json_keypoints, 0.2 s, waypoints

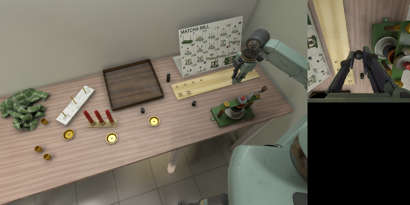R 683 45 158, 1 0 -100, -93 -37 -1, 21. Base. Camera 30 364 941, 50 8 -86, 14 -99 -1
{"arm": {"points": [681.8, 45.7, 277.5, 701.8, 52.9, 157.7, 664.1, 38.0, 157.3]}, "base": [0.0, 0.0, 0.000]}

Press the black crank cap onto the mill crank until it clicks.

{"arm": {"points": [644.9, 31.1, 317.5, 659.2, 35.6, 197.5, 630.4, 24.1, 197.6]}, "base": [0.0, -0.5, 0.000]}
